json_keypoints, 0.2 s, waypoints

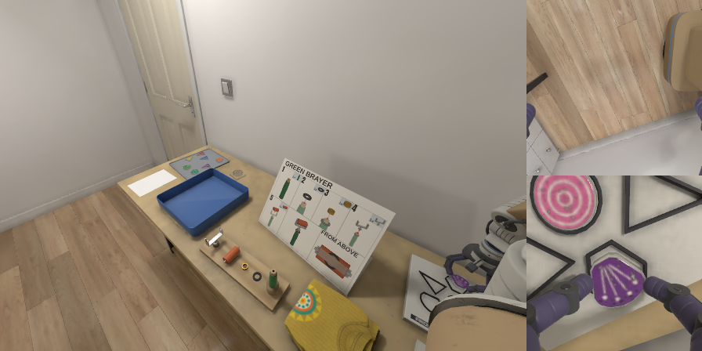R 61 -744 47, -1 0 -100, 99 -15 -1, 40, tips 0 -25 146, 0 31 147. L 134 614 340, 0 0 -100, 0 -100 0, 126, tips 0 75 146, 0 -74 147. Base. Head -30 35. Camera 92 -45 675, 71 -41 -58, -50 -87 0
{"right": {"points": [61.9, -743.6, 166.8, 31.5, -739.0, 47.0, 90.6, -748.0, 46.5], "thumb": [0.0, -24.9, 145.7], "index": [0.0, 31.5, 146.7]}, "left": {"points": [134.2, 614.4, 459.7, 134.1, 541.3, 339.7, 134.0, 687.4, 339.6], "thumb": [0.0, 74.5, 146.0], "index": [0.0, -74.1, 146.5]}, "base": [0.0, 0.0, 0.000], "head": [-0.521, 0.612]}

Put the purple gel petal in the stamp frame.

{"right": {"points": [60.8, -742.2, 160.1, 38.5, -739.3, 40.2, 82.9, -745.6, 40.1], "thumb": [0.0, -17.0, 143.9], "index": [0.0, 18.6, 144.2]}, "left": {"points": [134.4, 614.6, 459.7, 134.1, 541.3, 339.8, 134.0, 687.4, 339.6]}, "base": [-0.2, -0.1, 0.000]}
